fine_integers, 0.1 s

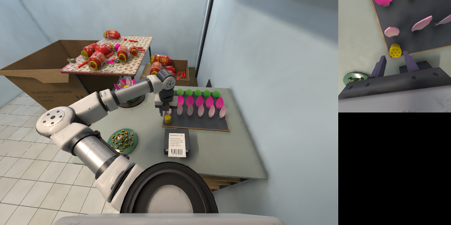R 645 12 79, 0 -1 -100, -9 -100 1, 48. Base. Head 0 50. Camera 247 0 568, 64 0 -77, 0 -100 0
64465,1209,7855,31296,-1377,31,4818,0,0,0,4,8738

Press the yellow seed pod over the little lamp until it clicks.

64566,909,7102,31288,-1390,43,4818,-2,10,0,2,8737
